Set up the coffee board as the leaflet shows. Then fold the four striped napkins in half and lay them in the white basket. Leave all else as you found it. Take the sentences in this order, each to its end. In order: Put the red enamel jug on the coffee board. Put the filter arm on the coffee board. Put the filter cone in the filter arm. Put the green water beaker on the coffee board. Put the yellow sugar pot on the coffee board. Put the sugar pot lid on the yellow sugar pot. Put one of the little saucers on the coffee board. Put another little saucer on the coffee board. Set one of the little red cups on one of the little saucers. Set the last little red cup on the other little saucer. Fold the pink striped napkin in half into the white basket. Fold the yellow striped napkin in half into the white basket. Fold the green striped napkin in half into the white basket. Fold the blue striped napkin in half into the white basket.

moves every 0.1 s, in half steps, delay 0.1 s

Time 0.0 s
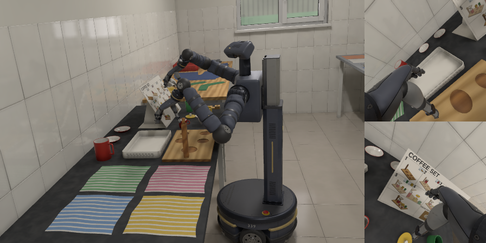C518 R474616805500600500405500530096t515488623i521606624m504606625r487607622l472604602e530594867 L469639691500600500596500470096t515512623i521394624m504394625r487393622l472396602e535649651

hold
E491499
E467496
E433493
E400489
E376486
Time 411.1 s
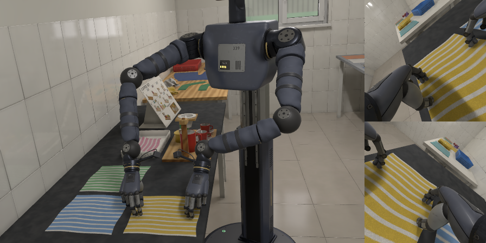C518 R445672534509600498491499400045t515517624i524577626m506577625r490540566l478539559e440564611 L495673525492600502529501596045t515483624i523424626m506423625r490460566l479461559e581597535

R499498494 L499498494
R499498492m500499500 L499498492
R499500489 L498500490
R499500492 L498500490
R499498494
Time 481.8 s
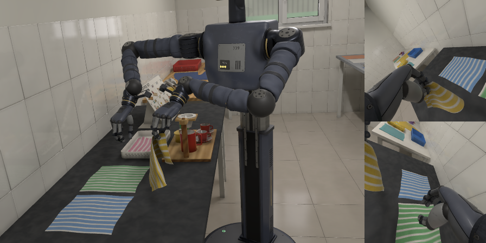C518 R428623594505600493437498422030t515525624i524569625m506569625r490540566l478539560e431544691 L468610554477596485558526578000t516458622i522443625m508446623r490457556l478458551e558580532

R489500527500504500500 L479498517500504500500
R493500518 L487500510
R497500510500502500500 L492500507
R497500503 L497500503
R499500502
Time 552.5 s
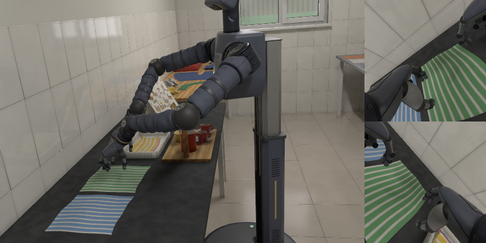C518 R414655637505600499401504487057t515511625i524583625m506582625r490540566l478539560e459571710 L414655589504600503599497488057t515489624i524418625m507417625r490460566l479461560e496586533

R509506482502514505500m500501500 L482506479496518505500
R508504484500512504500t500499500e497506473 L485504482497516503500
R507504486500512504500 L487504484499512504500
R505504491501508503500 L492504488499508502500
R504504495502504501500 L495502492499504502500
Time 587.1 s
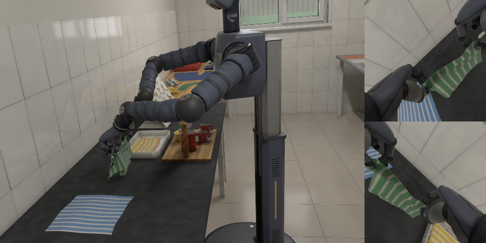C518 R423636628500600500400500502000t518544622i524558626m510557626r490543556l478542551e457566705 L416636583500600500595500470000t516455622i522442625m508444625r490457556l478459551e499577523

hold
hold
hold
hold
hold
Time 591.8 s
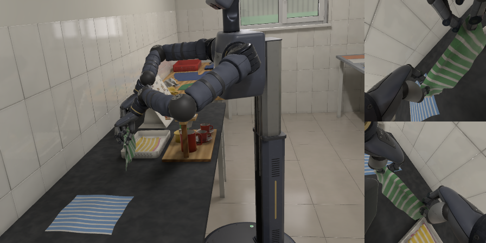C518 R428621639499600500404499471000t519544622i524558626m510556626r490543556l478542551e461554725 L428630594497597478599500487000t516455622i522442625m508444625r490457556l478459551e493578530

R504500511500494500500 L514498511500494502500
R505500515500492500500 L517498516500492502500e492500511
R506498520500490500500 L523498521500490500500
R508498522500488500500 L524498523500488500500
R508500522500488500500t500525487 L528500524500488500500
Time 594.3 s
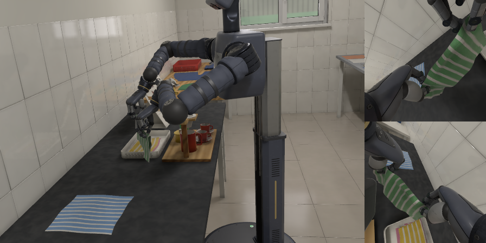C518 R433621655499600499418499442000t519544622i524558626m510556625r490543556l478542551e474552745 L448629612503597478598501519000t518455622i523442626m509445625r490457556l478459551e486586548

B500500460
R501500506 L501498506 B500500447
B500500437
B500500430
B500500427
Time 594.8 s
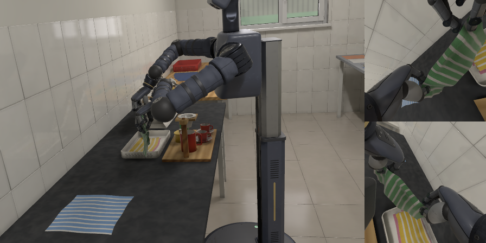C518 R439621678499600499409499458000t519544622i524558626m510556625r490543556l478542551e498552761 L446629633499597478600501502000t518455622i523442625m509445625r490457556l478459551e469586566

R502498500 L500500500 B500500427
B500500430
B500500436
B500500445
R500500498 B500500457
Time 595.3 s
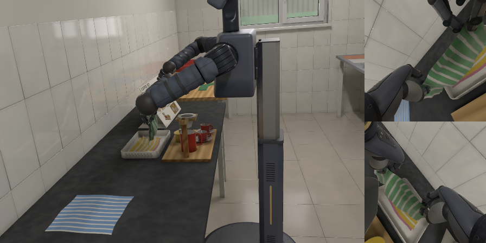C518 R451621706499600499402499480000t519544622i524558626m510556625r490543556l478542551e525552772 L448629661494597478598501478000t517455622i523442625m509445625r490457556l478459551e456586587

R499500496 L499500496 B500500471
Lt502475487 B500500487
R496500495m495484491 L498500494
hold
hold
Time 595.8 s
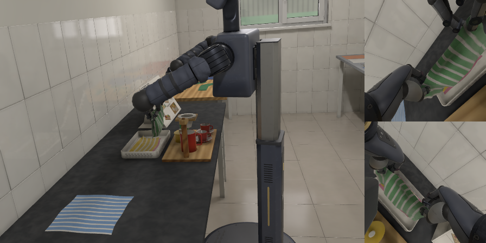C518 R458621715499600499401499489000t517545622i524557626m503554625r490543556l478542551e537552774 L450629671492597479595501469000t517455622i523442625m509445625r490457556l478459551e452586597

Rm503492496
Rt502522488
hold
Rt500523488i496482492m499491494
hold
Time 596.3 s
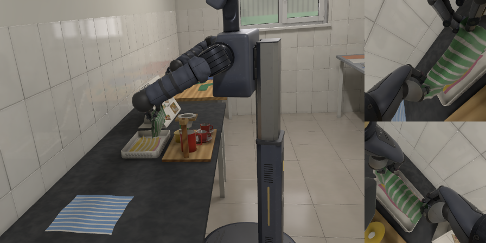C518 R458621715499600500401499489000t520546621i525558626m507550623r490543556l478542551e537552774 L450629671492597479595501469000t517455622i523442625m509445625r490457556l478459551e452586597

hold
Rm497490494
hold
hold
Ri495481492
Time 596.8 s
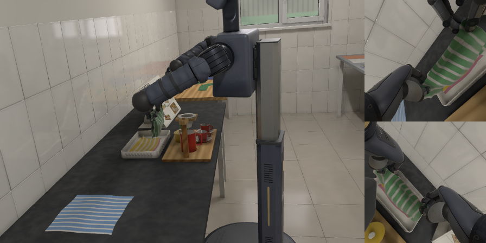C518 R458621715499600500401499489000t521546621i525558626m508550623r490543556l478542551e537552774 L450629671492597479595501469000t517455622i523442625m509445625r490457556l478459551e452586597

hold
hold
hold
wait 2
R497502499 L497504499
R495508497 L495508497
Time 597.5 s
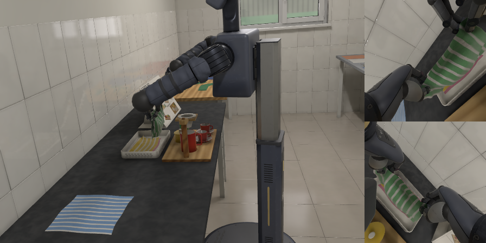C518 R458621715499600500401499489000t521546621i526558626m508550623r490543556l478542551e537552774 L450629671492597479595501469000t517455622i523442625m509445625r490457556l478459551e452586597

R491514497 L492514496
R489520497500498500500 L490520495
R487526498 L488526496500498500500
R486532496 L488528496
R489534497 L491530497
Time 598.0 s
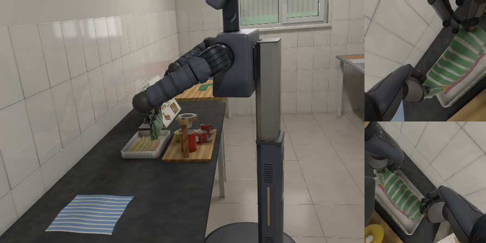C518 R455626714499600500401499488000t521546621i526558626m508550623r490543556l478542551e533555773 L448634670492597479595501470000t517455622i523442625m509445625r490457556l478459551e452588594

R491534499 L491532499
R495534497 L494534500
R496536499 L496534499499500498500
R494536500501500497500 L496534499
R492534501501500496500e480508490 L492532501499500496500e503504501
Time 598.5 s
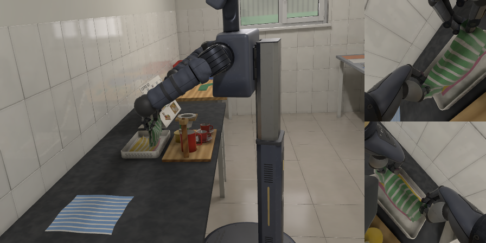C518 R453634714499600499401499488000t521546621i526558626m508550623r490543556l478542551e531559771 L446642669493597479596500470000t517455622i523442625m509445625r490457556l478459551e454591594

R485532501501500491500 L486530502497498492500
R480530502502500487500 L478528503498496488500
R476530504502500487500 L476526504498496486500
R474528504502500487500 L474526504496498489500
R474526504501500489500 L474524504497498491500
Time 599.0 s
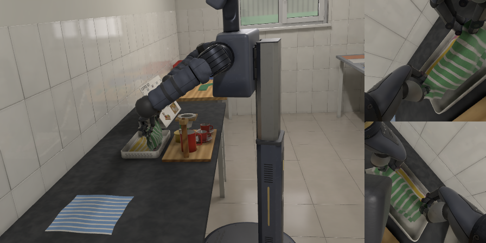C518 R449643714508600501401508488000t521546621i526558626m508550623r490543556l478542551e524561767 L442650670501597476596492473000t517455622i523442625m509445625r490457556l478459551e455592594

R472524505501500491500t498523488 L474524504497498491500
R472526505501500491500 L472522505497498491500
R472524505501500489500 L471522507497498491500
R472524505503500489500 L471522507499498490500
R470522506503500489500t498523488 L470522506499498490500i497518493
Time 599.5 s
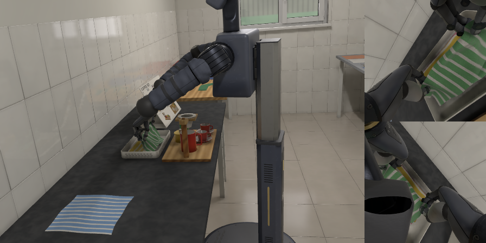C518 R442650716518598502402518488000t521547621i526558626m508550623r490543556l478542551e515563761 L435656671511596473595482475000t517455622i523442626m509445625r490457556l478459551e455593598

R470522506503500489500 L470520504497498491500
R468520506501500489500 L468518506497498491500
R468518506501500491500m497490494 L466516507497498491500
R468516506501500491500t498523488e469510464 L468516506497498491500
R470514504501500491500 L472514505497498492500m496515492
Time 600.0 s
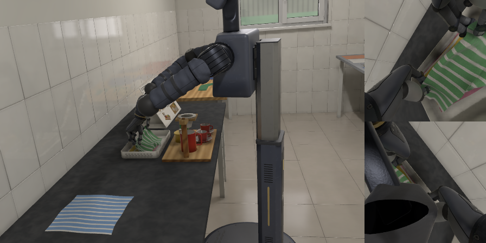C518 R434656717528596503405528488000t521547621i526559626m507549623r490543556l478542551e507566753 L427662673521593471593472477000t517455622i523442626m509445625r490457556l478459551e456593603

R473510502502500493500 L476510504498498494500
R482506502501500496500 L482506502499498496500
R490502501501500497500 L488502502
R496502501 L494500502
L498500501500500500500
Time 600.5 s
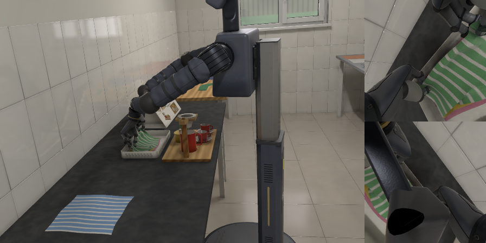C518 R428658718534594504407534489000t520548621i526559626m505547622r490543556l478542551e502569746 L421664674526592469592467480000t517455622i523442626m510445625r490457556l478459551e457592609

hold
hold
hold
R503496501 L504496499
R506492500 L506494500
R510484499499500503500 L510488499501500502500
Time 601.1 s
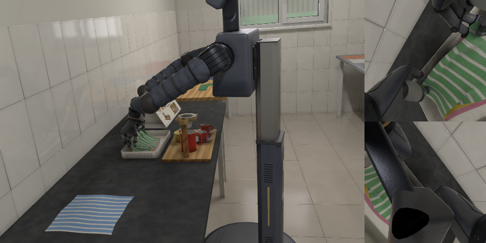C518 R429658718534594504407534489000t520548621i526559626m505547622r490543556l478542551e502569746 L421664674526592469592467480000t517455622i523442626m509445625r490457556l478459551e457592609

R516480497499500504500 L516484497501502504500e490494482
R520474496500500506500 L520478496502502506500
R523470494500500506500 L524476496502502506500
R524470496498500507500 L526474496502502506500
R527470498498500507500e522472529 L526474496503502508500
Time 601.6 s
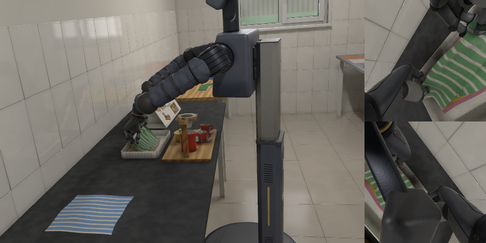C518 R433652717529596504405529489000t520548621i526559626m505547622r490543556l478542551e506564752 L426659673521593471593472478000t517455622i523442626m509445625r490457556l478459551e455591604

R528470495498500507500 L526474496503500508500
R526470496499500509500 L528476495500500506500
R528474495498500507500 L528476495500502506500
R528472495498500507500 L528474495501502508500
R528472495498500507500 L528474495501502508500
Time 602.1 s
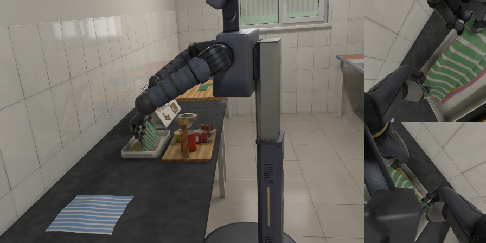C518 R440644716522598502403522488000t520548621i526559626m505547622r490543556l478542551e512558759 L433652672514595472595479476000t517455622i523443626m509445625r490457556l478459551e454590600

R528472495501500508500 L528474497500502506500
R528472497501500508500 L528474497498502507500
R530474496498500507500 L530476494499502509500
R530476496498500507500 L530476494499502509500
R530476494498500507500e527484518 L530476496498502507500
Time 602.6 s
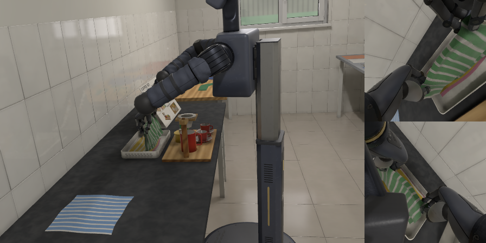C518 R448637715514599502402514488000t520548621i526559626m505547621r490543556l478542551e522555767 L441645671506596471596487474000t517456622i523443626m509445625r490457556l478459551e453589597

R530474494500500506500e527486517 L530476496500502506500e495492504
R532476494499500504500e529488518 L532476496500502506500
R532476496499500504500 L530476494497502505500
R530478496499500504500 L530480496497502505500
R526482496 L528482495
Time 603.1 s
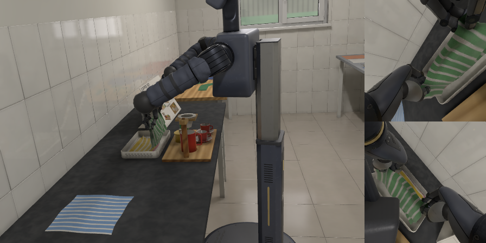C518 R456630714508600501401508488000t520548621i526559626m505547621r490543556l478542551e529552771 L449638670499596470596492473000t517456622i523443626m509445625r490457556l478459551e453588599

R524486496499500503500 L524484496499500503500
R518490496 L518488496
R510494499 L512494498
R504496499
hold
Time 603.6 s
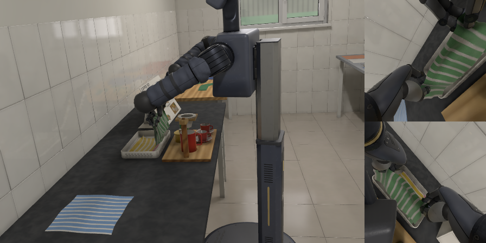C518 R460628713507600501401507488000t520548621i526559626m505547621r490543556l478542551e532551772 L453636669498595470596493473000t517456622i523443626m509445625r490457556l478459551e453588599

hold
hold
hold
hold
hold
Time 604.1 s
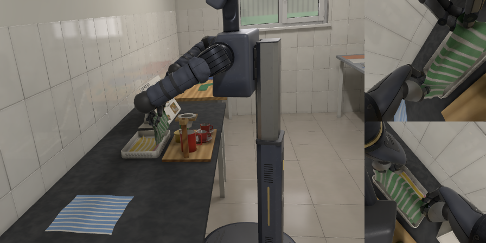C518 R460628713507600501401507488000t520548621i526559626m505547621r490543556l478542551e533551773 L453636669498595470596493473000t517456622i523443626m509445625r490457556l478459551e453588599

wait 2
R506500498501500497500 L504498499499500498500
R509498497501500496500 L509498497501500496500
R515498495502498493500 L516498497501498491500
R519498494501498489500 L519500494501496489500
R523502494501498489500 L522504495503498489500e499500496
